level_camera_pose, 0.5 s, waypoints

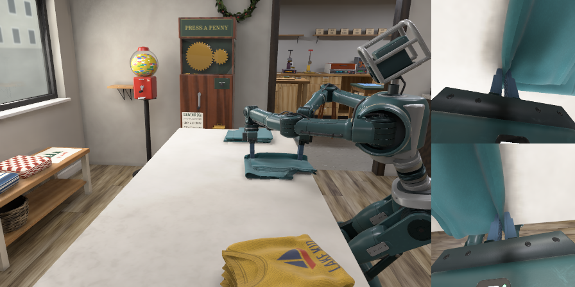R 400 477 1450, -7 99 -13, 7 14 99, 8. L 177 475 1467, 4 99 -14, -7 -14 -99, 7. Base. Camera 1296, 0 27 96, 100 0 0
R600619613493599487507514599008 L544619617504599486493486401007 B500500500

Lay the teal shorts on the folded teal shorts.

R597573600494600498505502600004 L541572604505600496494497400004
